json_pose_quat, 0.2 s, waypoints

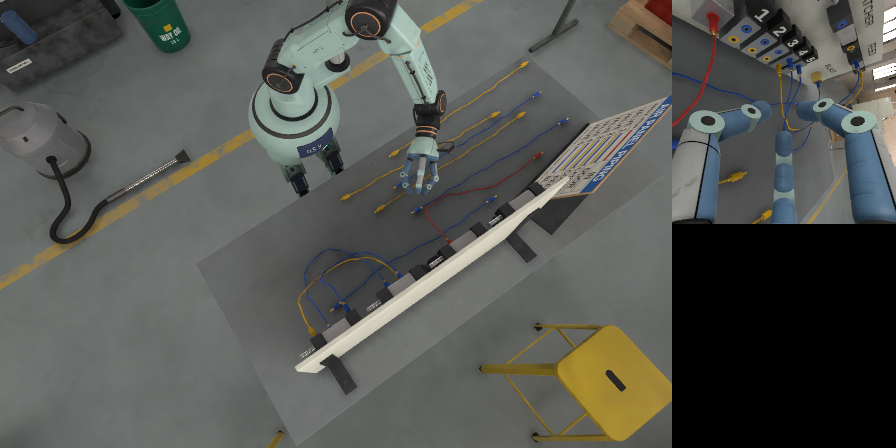R 498 118 1036, 67 -65 -35, -48 -74 47, 29, tips 0 -22 147, 19 11 146, -19 11 147. Base. Camera 844 -285 2083, -35 13 -93, 54 84 -8
{"arm": {"position": [0.498, 0.118, 1.036], "rotation": [0.345, 0.815, -0.100, 0.455], "gripper": 0.029, "thumb": [0.000, -0.022, 0.147], "index": [0.019, 0.011, 0.146], "middle": [-0.019, 0.011, 0.147]}, "base": [0.000, 0.000, 0.000]}

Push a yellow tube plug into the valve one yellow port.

{"arm": {"position": [0.475, 0.116, 1.026], "rotation": [0.369, 0.818, -0.168, 0.407], "index": [0.020, 0.011, 0.145]}}
